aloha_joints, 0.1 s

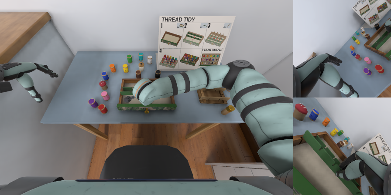R joints 81 29 -83 114 73 -117 140, 441 3 68, 8 -7 -99, 100 1 8, 0, tips 13 33 105, 18 45 106, 4 45 105. L joints -25 95 54 143 109 -89 80, 339 323 258, 0 0 -100, -100 0 0, 81, tips 13 10 103, 18 -89 104, 3 -89 105. Torso joints 243. Base. Head 0 52. Camera 131 2 532, 52 0 -86, 0 -100 0
[-0.438, 1.661, 0.941, 2.498, 1.906, -1.553, 1.395, 1.00, 0.013, 0.010, 0.103, 0.018, -0.089, 0.104, 0.003, -0.089, 0.105, 1.416, 0.510, -1.450, 1.989, 1.275, -2.043, 2.445, 0.00, 0.013, 0.033, 0.105, 0.018, 0.045, 0.106, 0.004, 0.045, 0.105, 0.243, 0.000, 0.000, 0.000, -0.001, 0.901]

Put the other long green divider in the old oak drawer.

[-0.438, 1.661, 0.941, 2.498, 1.906, -1.554, 1.395, 1.00, 0.013, 0.010, 0.103, 0.018, -0.089, 0.104, 0.003, -0.089, 0.105, 1.403, 0.522, -1.446, 2.002, 1.245, -2.014, 2.430, 0.00, 0.014, 0.042, 0.102, 0.017, 0.039, 0.104, 0.004, 0.041, 0.104, 0.243, 0.000, 0.000, 0.000, -0.001, 0.901]
